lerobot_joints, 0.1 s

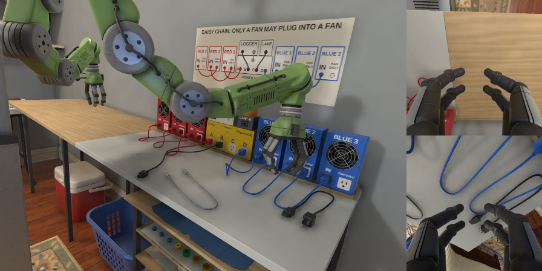R joints 32 19 22 69 113 147 132, 475 -479 98, -10 -8 -99, 69 -72 -1, 36, tips 18 -26 147, 18 26 146, -18 26 147, -18 -26 147. L joints 44 -26 75 68 124 148 -12, 370 452 156, 9 1 -100, 0 100 1, 34, tips 18 25 147, 18 -25 147, -18 -25 147, -18 25 146. Torso joints 765. Base. Camera -167 -702 344, 74 62 -26, 65 -75 9
{"right_j1.pos": 32.0, "right_j2.pos": 19.2, "right_j3.pos": 22.4, "right_j4.pos": 68.7, "right_j5.pos": 113.1, "right_j6.pos": 147.2, "right_j7.pos": 132.2, "right_grip.pos": 29, "right_thumb_x.pos": 18.3, "right_thumb_y.pos": -26.3, "right_thumb_z.pos": 146.7, "right_index_x.pos": 18.4, "right_index_y.pos": 26.2, "right_index_z.pos": 146.3, "right_middle_x.pos": -18.4, "right_middle_y.pos": 26.4, "right_middle_z.pos": 146.6, "right_ring_x.pos": -18.4, "right_ring_y.pos": -26.3, "right_ring_z.pos": 146.6, "left_j1.pos": 43.7, "left_j2.pos": -25.9, "left_j3.pos": 74.9, "left_j4.pos": 67.6, "left_j5.pos": 123.8, "left_j6.pos": 147.7, "left_j7.pos": -12.0, "left_grip.pos": 27, "left_thumb_x.pos": 18.3, "left_thumb_y.pos": 24.8, "left_thumb_z.pos": 146.7, "left_index_x.pos": 18.4, "left_index_y.pos": -25.1, "left_index_z.pos": 146.6, "left_middle_x.pos": -18.4, "left_middle_y.pos": -25.0, "left_middle_z.pos": 146.5, "left_ring_x.pos": -18.4, "left_ring_y.pos": 25.3, "left_ring_z.pos": 146.4, "t1.pos": 765.2, "forward.pos": 0.0, "left.pos": 0.0, "turn_left.pos": 0.0}

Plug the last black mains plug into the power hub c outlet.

{"right_j1.pos": 39.5, "right_j2.pos": 26.6, "right_j3.pos": 15.6, "right_j4.pos": 65.8, "right_j5.pos": 116.4, "right_j6.pos": 143.8, "right_j7.pos": 146.4, "right_grip.pos": 29, "right_thumb_x.pos": 18.3, "right_thumb_y.pos": -26.9, "right_thumb_z.pos": 146.6, "right_index_x.pos": 18.4, "right_index_y.pos": 25.9, "right_index_z.pos": 146.2, "right_middle_x.pos": -18.4, "right_middle_y.pos": 26.6, "right_middle_z.pos": 146.5, "right_ring_x.pos": -18.4, "right_ring_y.pos": -25.7, "right_ring_z.pos": 146.5, "left_j1.pos": 43.7, "left_j2.pos": -25.9, "left_j3.pos": 74.9, "left_j4.pos": 67.6, "left_j5.pos": 123.7, "left_j6.pos": 147.7, "left_j7.pos": -12.0, "left_grip.pos": 27, "left_thumb_x.pos": 18.2, "left_thumb_y.pos": 24.8, "left_thumb_z.pos": 146.7, "left_index_x.pos": 18.4, "left_index_y.pos": -24.7, "left_index_z.pos": 146.7, "left_middle_x.pos": -18.4, "left_middle_y.pos": -25.6, "left_middle_z.pos": 146.7, "left_ring_x.pos": -18.4, "left_ring_y.pos": 26.1, "left_ring_z.pos": 146.3, "t1.pos": 765.2, "forward.pos": 0.0, "left.pos": -0.1, "turn_left.pos": 0.0}
